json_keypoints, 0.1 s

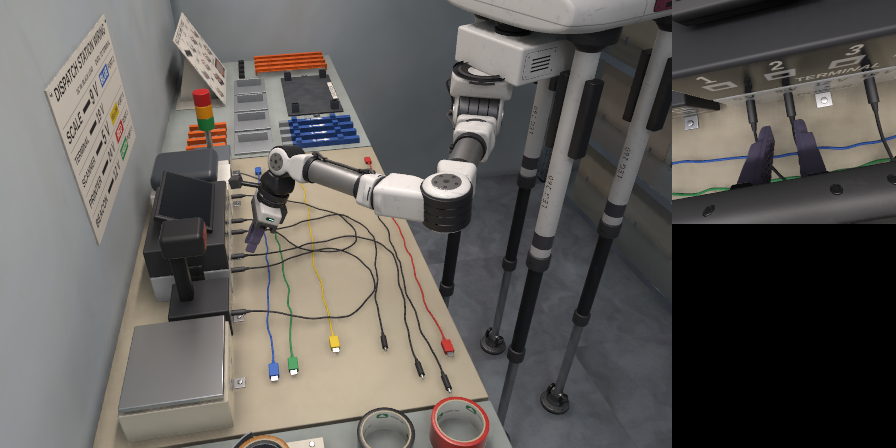R 778 -114 901, 43 -13 -89, -30 -95 0, 23. Base. Camera 1072 865 1649, -38 -72 -57, -88 48 -2
{"arm": {"points": [726.3, -98.2, 1008.4, 784.1, -93.2, 901.1, 771.3, -134.3, 901.0]}, "base": [0.0, 0.0, 0.000]}

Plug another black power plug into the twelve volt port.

{"arm": {"points": [686.9, -61.0, 1013.4, 744.0, -50.5, 906.1, 735.2, -92.6, 906.0]}, "base": [0.1, 0.0, 0.000]}
